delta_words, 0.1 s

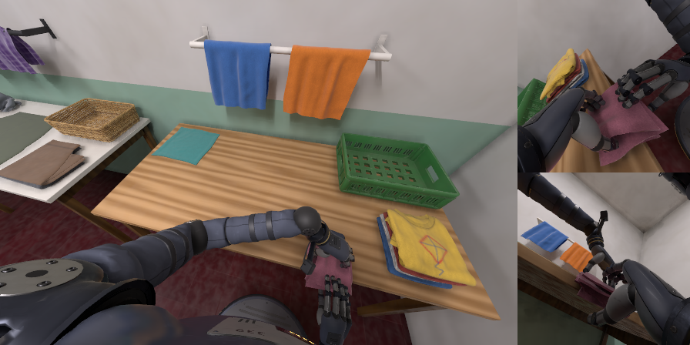R 208 640 97, 17 14 97, 3 -99 14, 81, tips 15 -1 125, 21 95 126, 4 95 125, -12 95 122, -28 96 106. L 226 605 165, 4 100 2, -96 3 28, 73, tips 15 -3 125, 21 -91 126, 4 -91 126, -13 -91 122, -28 -93 108. Base. Head 14 48. Camera 629, 0 74 67, 100 0 0

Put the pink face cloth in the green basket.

R right 0t500500500i500500500m500500500r500500500l500500500 L left 1 down 3 away 2 tipaway 0 open 1t499500500i500500500m500499500r500500500l500500500 B500500500 E499500
